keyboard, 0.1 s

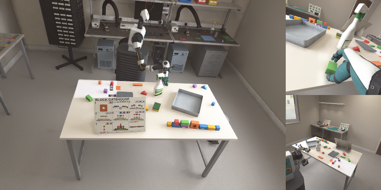R 396 1227 1735, 24 91 -34, -39 -23 -89, 51, tips 15 13 125, 24 80 125, 6 80 125, -10 40 66, -22 39 59. Base. Camera 1256, 6 63 77, 100 -10 0

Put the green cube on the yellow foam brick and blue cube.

> f1
